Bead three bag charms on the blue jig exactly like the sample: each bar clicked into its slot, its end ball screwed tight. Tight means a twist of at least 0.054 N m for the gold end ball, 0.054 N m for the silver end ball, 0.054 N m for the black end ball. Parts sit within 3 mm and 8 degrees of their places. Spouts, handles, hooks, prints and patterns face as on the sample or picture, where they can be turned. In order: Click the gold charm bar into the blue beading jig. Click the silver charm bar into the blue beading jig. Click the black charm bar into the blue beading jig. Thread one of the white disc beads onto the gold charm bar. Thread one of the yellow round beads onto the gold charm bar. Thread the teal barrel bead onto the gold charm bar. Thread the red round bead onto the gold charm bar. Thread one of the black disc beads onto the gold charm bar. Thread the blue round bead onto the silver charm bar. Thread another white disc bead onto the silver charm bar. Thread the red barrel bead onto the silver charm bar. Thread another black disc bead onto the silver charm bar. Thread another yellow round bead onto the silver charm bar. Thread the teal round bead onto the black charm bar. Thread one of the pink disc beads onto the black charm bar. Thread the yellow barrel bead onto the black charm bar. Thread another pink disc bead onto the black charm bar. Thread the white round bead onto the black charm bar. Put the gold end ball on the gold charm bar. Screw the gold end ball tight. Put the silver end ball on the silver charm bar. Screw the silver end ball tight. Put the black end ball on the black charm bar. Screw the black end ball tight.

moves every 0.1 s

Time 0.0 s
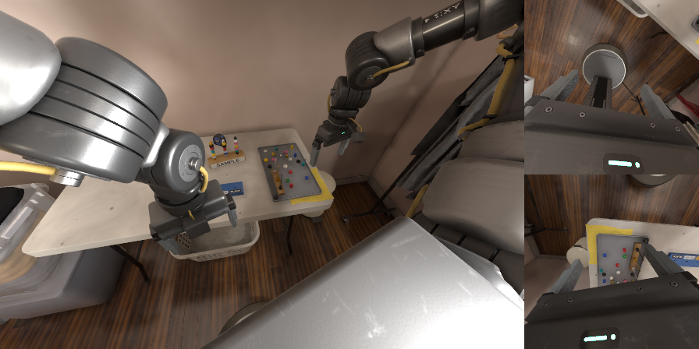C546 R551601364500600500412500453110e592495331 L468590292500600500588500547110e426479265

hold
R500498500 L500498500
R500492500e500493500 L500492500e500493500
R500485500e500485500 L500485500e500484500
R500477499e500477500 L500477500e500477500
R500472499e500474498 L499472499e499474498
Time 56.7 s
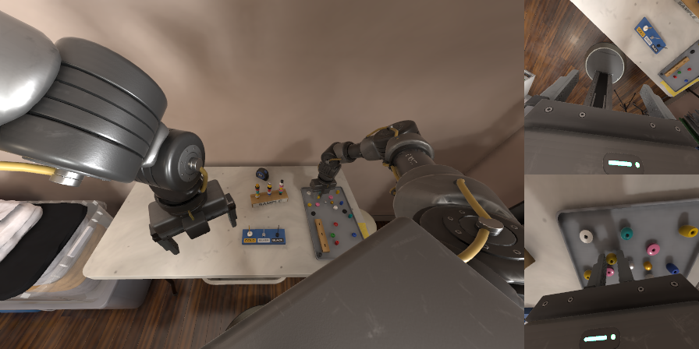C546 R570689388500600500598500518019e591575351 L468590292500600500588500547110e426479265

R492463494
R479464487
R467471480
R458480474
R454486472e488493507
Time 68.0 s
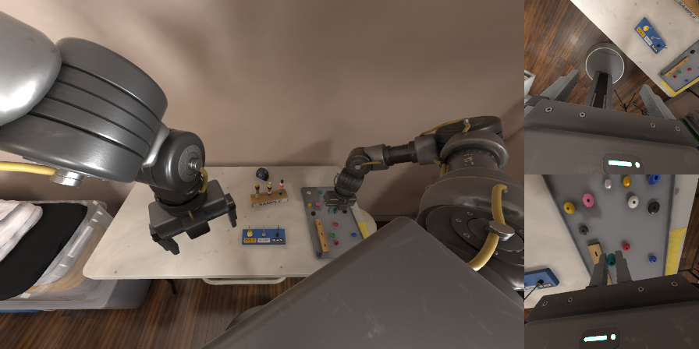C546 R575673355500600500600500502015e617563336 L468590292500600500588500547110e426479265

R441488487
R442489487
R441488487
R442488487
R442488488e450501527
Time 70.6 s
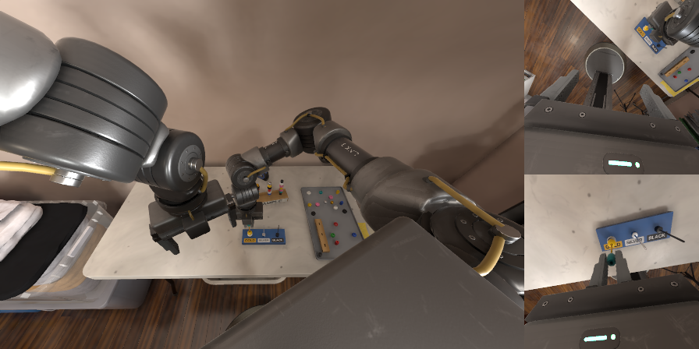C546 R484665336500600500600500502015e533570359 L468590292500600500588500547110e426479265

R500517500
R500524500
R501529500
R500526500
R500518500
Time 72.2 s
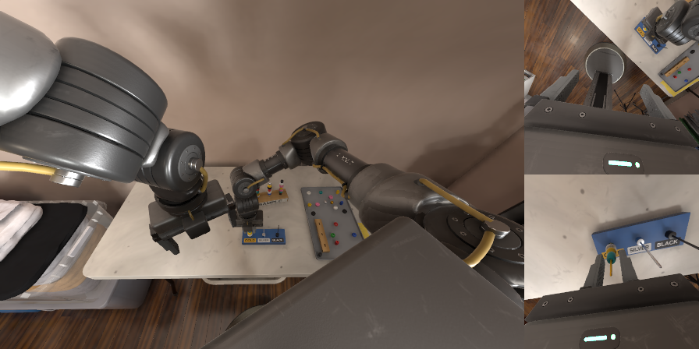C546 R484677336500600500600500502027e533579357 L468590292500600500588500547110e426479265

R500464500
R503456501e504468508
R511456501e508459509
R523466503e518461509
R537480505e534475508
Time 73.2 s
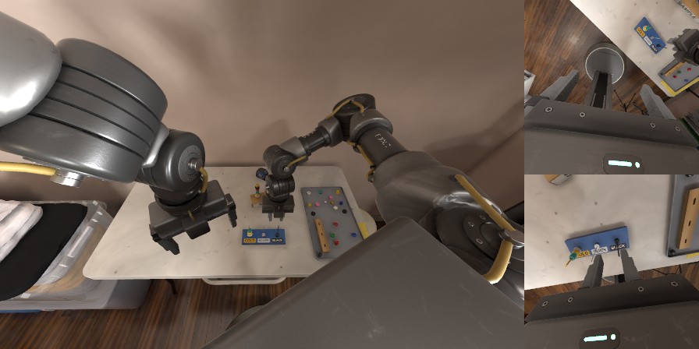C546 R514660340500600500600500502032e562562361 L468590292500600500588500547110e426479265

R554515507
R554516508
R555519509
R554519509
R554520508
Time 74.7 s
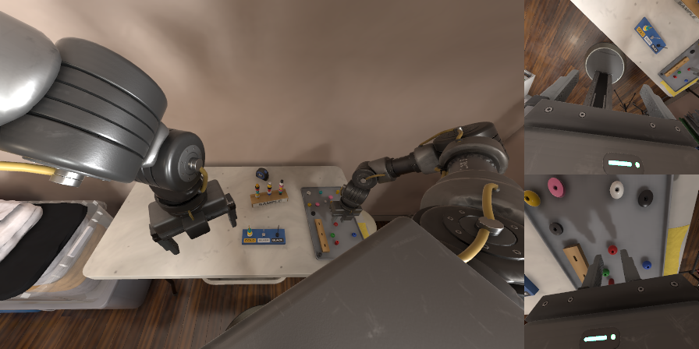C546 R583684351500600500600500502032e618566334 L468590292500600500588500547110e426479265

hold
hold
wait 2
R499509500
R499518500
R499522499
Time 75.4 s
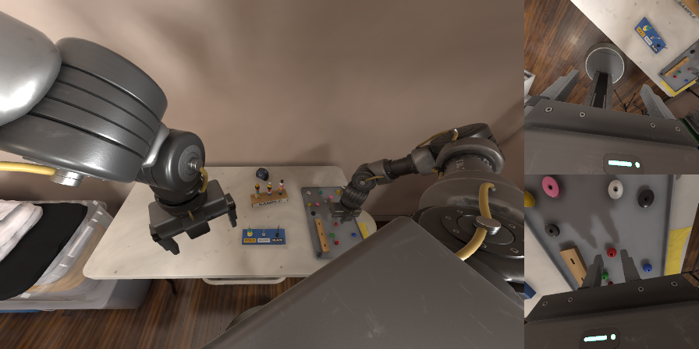C546 R583687351500600500600500502032e617568335 L468590292500600500588500547110e426479265

R500519500
R500512500
hold
hold
hold
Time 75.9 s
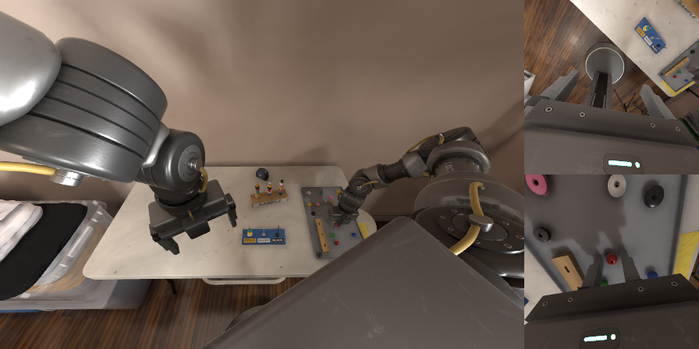C546 R583693351500600500600500502032e614571337 L468590292500600500588500547110e426479265

R500500500500500500468
R500500500
hold
hold
hold
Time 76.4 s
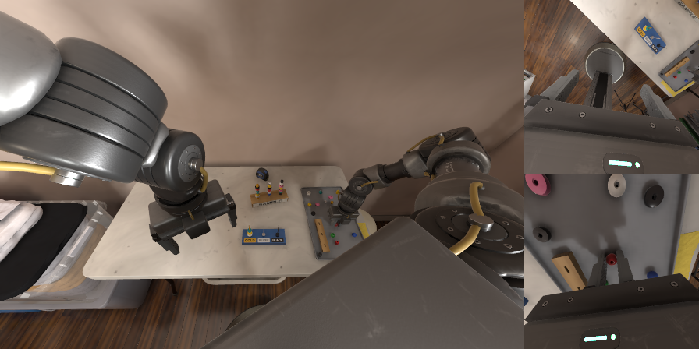C546 R583693351500600500600500502018e614571337 L468590292500600500588500547110e426479265

hold
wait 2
R500492500
R499483500
R495471499
R489464497
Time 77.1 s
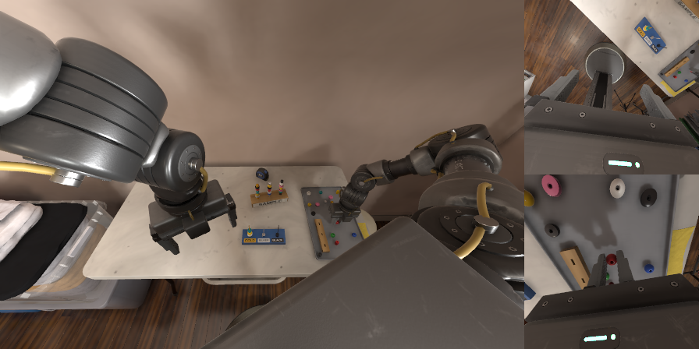C546 R583688350500600500600500502018e617568335 L468590292500600500588500547110e426479265

R475464496
R461471494
R450478493e476499522
R447483492e469500527
R446485493e463501529
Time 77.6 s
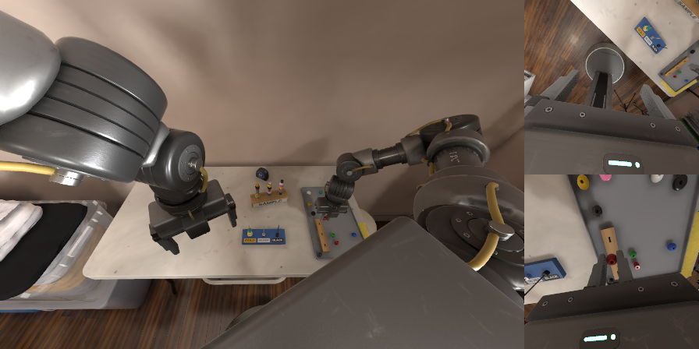C546 R562673347500600500600500502018e611565341 L468590292500600500588500547110e426479265

R446485492e459503528
R445484492e454502528
R445484491e452500527
R446485491e448499525
R446485492e445498522
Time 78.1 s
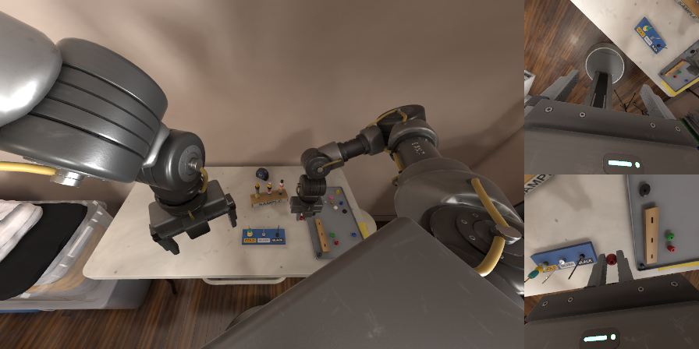C546 R535665343500600500600500502018e589565354 L468590292500600500588500547110e426479265

R444487492e442497520
R445490492e441497516
R444495491
R444498491
R443500491
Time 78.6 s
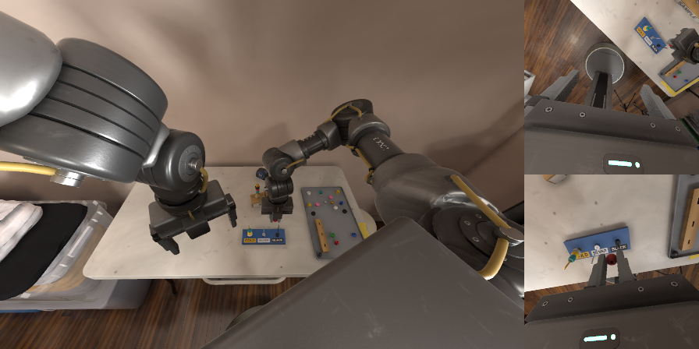C546 R508662339500600500600500502018e560565361 L468590292500600500588500547110e426479265

R444501491
R448501492
R455501493
R467500496
R479500497
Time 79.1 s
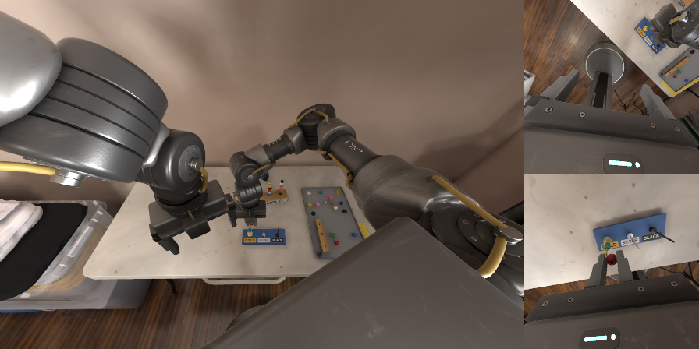C546 R486663336500600500600500502018e536568360 L468590292500600500588500547110e426479265

R490500499
hold
hold
hold
R500503500
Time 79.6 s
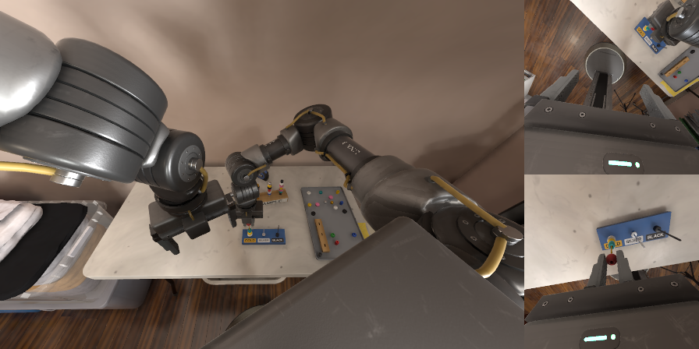C546 R484663336500600500600500502018e533568359 L468590292500600500588500547110e426479265

R500505500
R500507500e498503499
R501508500e498503499
R501513500e500506499
R500518500
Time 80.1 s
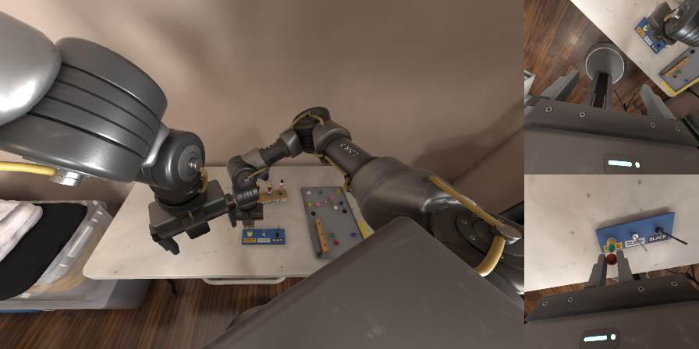C546 R484668336500600500600500502018e533570359 L468590292500600500588500547110e426479265

R500520500
R500517500
R500511500
hold
hold
hold
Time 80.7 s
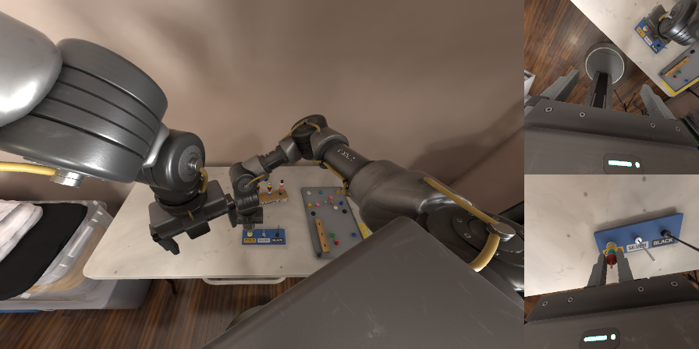C546 R484674336500600500600500502018e533575358 L468590292500600500588500547110e426479265

R500499499500500500512
hold
hold
R500500500
R500496500
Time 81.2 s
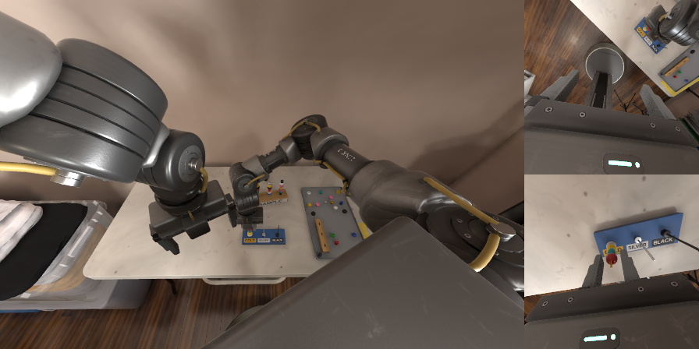C546 R484673336500600500600500502030e533575358 L468590292500600500588500547110e426479265

R500489500
R501478501
R503467501
R511464504
R522470508
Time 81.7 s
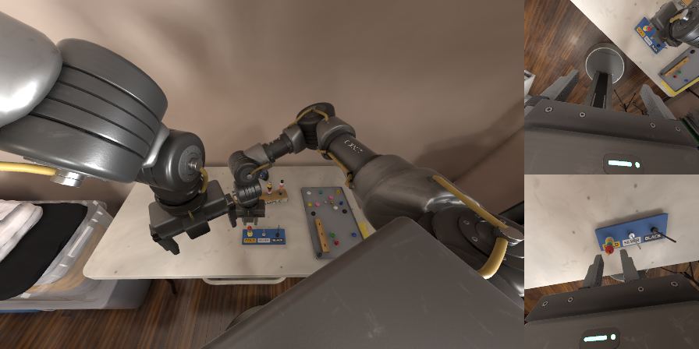C546 R487661337500600500600500502030e535567360 L468590292500600500588500547110e426479265

R535484514
R545499517
R550509519500500500503e552499502
R552514520
R550515520
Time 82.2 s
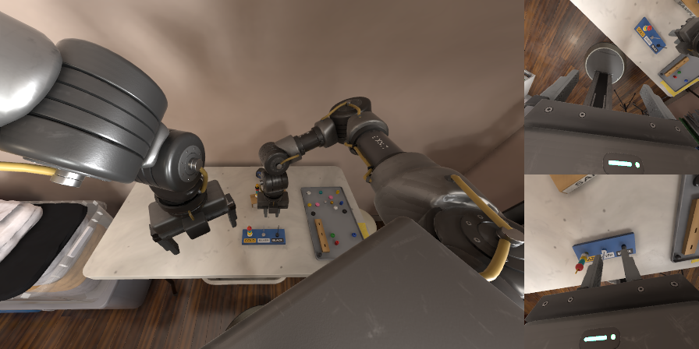C546 R507661345500600500600500502033e558564361 L468590292500600500588500547110e426479265

R550518519
R549520519
R550522518
R548522519e541506487
R549523519e539504486
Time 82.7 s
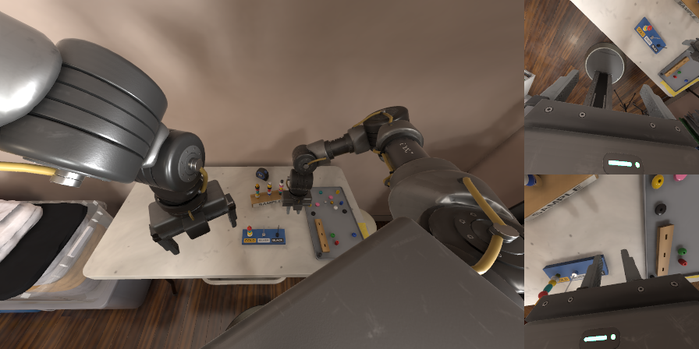C546 R533672355500600500600500502033e581567356 L468590292500600500588500547110e426479265

R548522519500500500500e535503486
R548522518
R545521517
R541519516
R534516513
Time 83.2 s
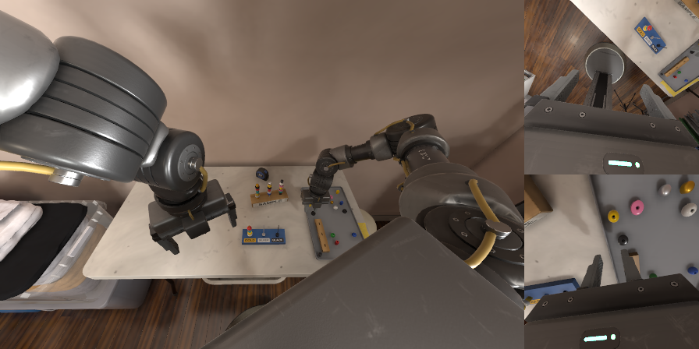C546 R556682364500600500600500502033e596570350 L468590292500600500588500547110e426479265

R524511509
R513506505
hold
R501500500
hold
R500500500
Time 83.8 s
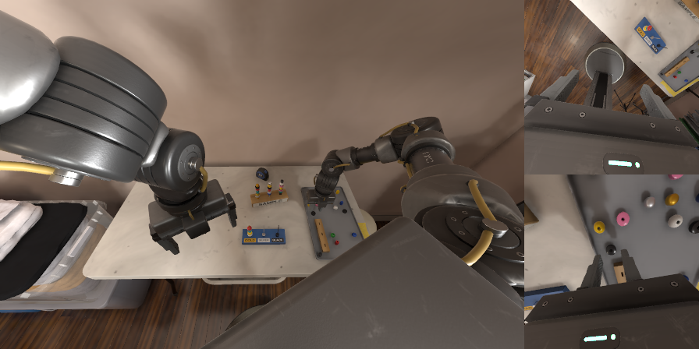C546 R561685366500600500600500502033e600570348 L468590292500600500588500547110e426479265

R499501500
R499509500
R499517500
R499521499
R500519499
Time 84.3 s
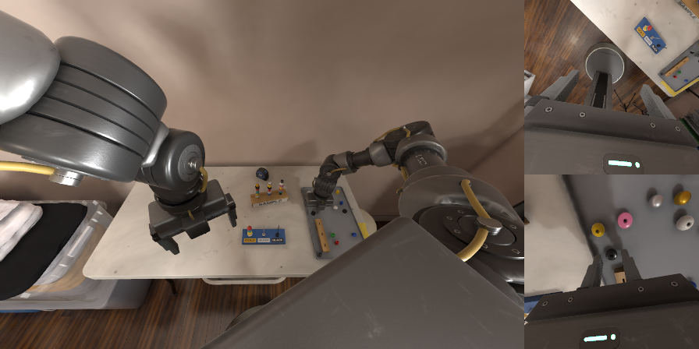C546 R560691366500600500600500502033e597574348 L468590292500600500588500547110e426479265

R500512500
hold
hold
hold
R499500500500500500466
hold
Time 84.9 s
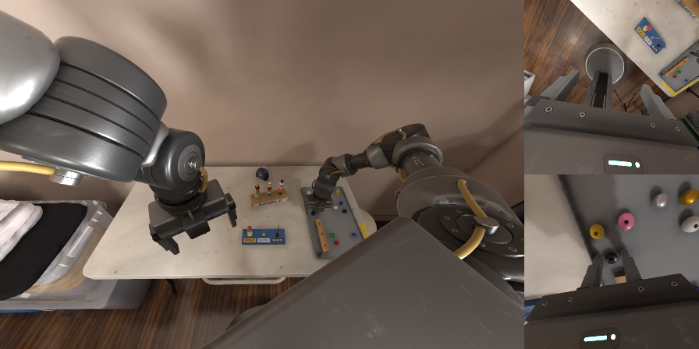C546 R560693366500600500600500502030e596576348 L468590292500600500588500547110e426479265

hold
hold
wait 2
R500491500
R500482499e506486500
R495468498
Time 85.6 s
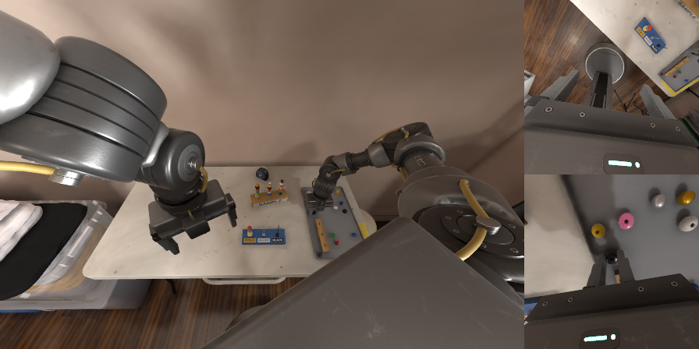C546 R560691366500600500600500502020e597574348 L468590292500600500588500547110e426479265

R489461495
R474462490
R462470485
R451478481
R448482480e463497518
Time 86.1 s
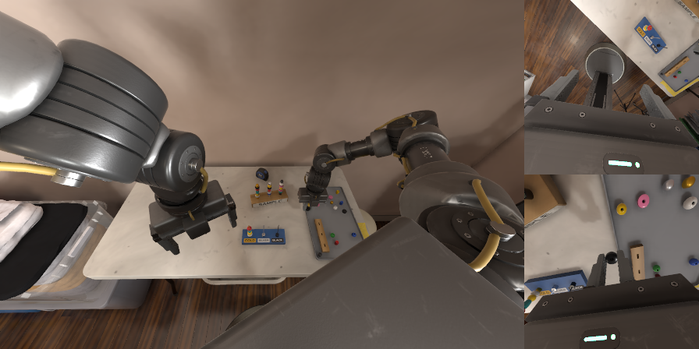C546 R547675360500600500600500502020e594567351 L468590292500600500588500547110e426479265

R447484480e459498518
R447484480e455498517
R447484479e453499515
R447485479e450496514
R447486479
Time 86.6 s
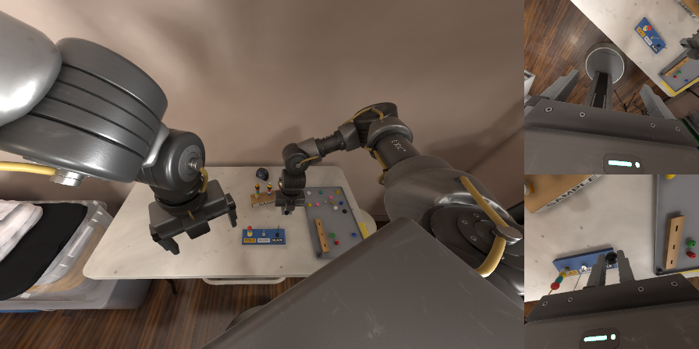C546 R523667351500600500600500502020e572566359 L468590292500600500588500547110e426479265

R446487479
R445490478
R446494478
R449498480
R456500482
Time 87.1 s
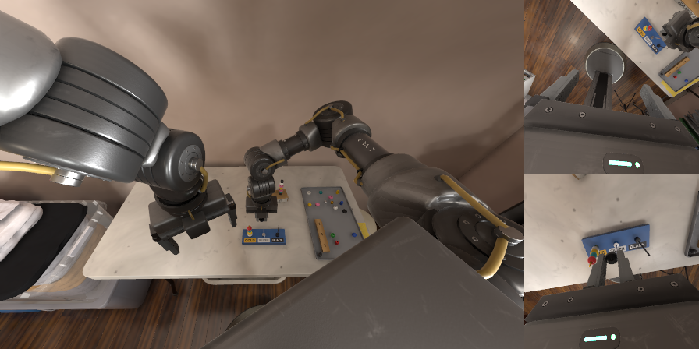C546 R495662340500600500600500502020e544567361 L468590292500600500588500547110e426479265

R466501487
R477501491e475500496
R489501496
hold
hold
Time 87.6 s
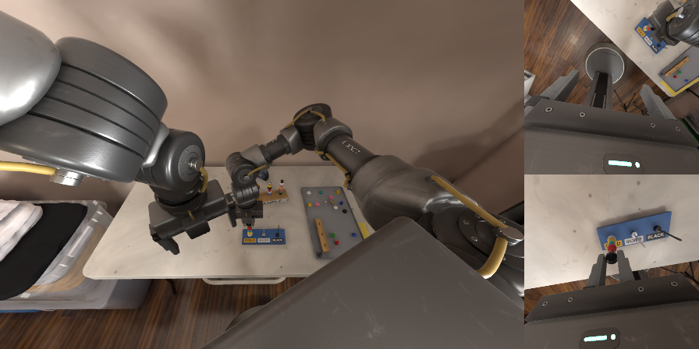C546 R484663336500600500600500502020e533567359 L468590292500600500588500547110e426479265

hold
hold
R500502500
R500505500
R500507500
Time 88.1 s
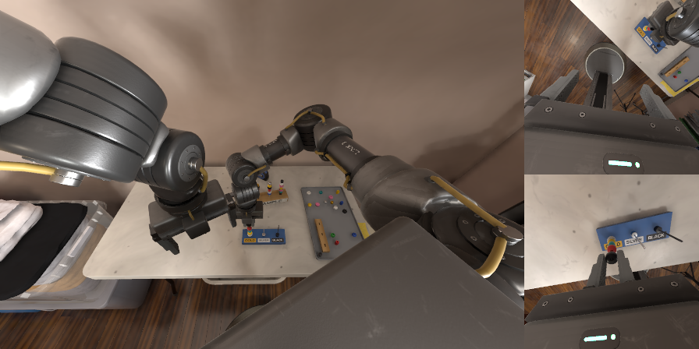C546 R484664336500600500600500502020e533568359 L468590292500600500588500547110e426479265

R500507500
R500508500
R500509499
R500509499
R500507500
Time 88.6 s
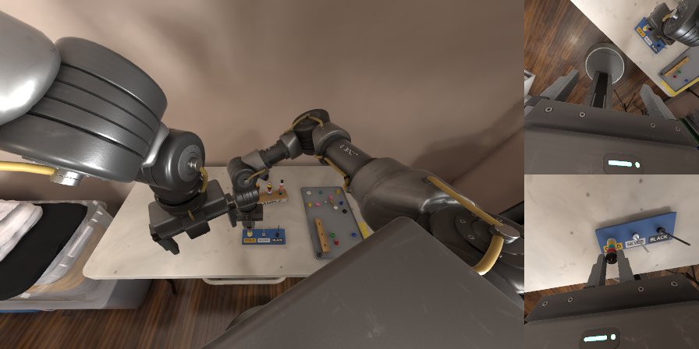C546 R484668336500600500600500502020e533571358 L468590292500600500588500547110e426479265

R500504500
hold
hold
R500500500500500500512
hold
hold
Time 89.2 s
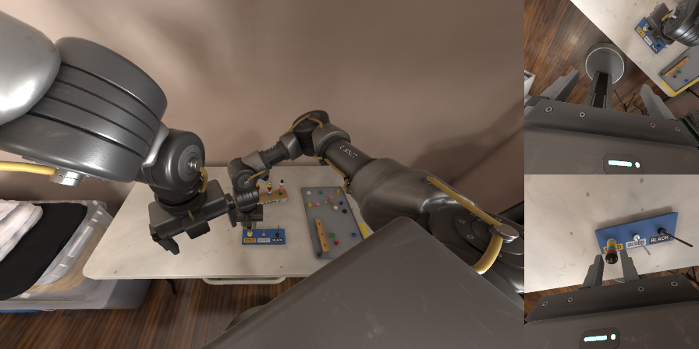C546 R484669336500600500600500503030e533572358 L468590292500600500588500547110e426479265

hold
R500498500
R500492500
R502485500
R509479500
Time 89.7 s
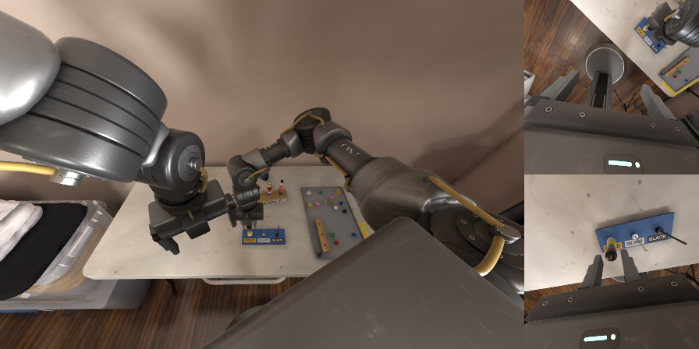C546 R485665336500600500600500502032e534570359 L468590292500600500588500547110e426479265

R519478500
R535486500500501500500
R548496501
R556503500500502500500e552499503
R558504501e556498500
